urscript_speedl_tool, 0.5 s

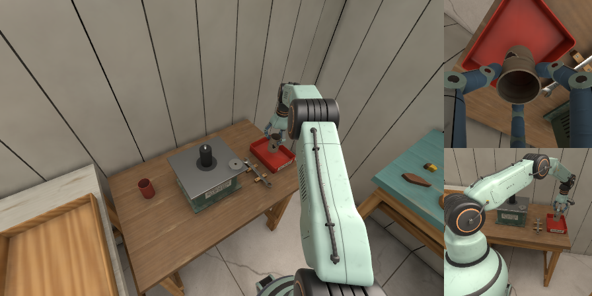R 266 676 707, 0 100 0, -72 0 -69, 48, tips 0 -31 146, 28 16 146, -28 16 146. Base. Camera 821, 0 73 69, 100 0 0

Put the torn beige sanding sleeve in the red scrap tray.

speedl(in_tool([0.000, 0.002, 0.101, 0.02, 0.02, 0.00]), a=5)
rq_move(195)
set_thumb([0.000, 0.000, 0.000])
set_index([0.000, 0.000, 0.000])
set_middle([0.000, 0.000, 0.000])
set_base([0.000, 0.000, 0.000])
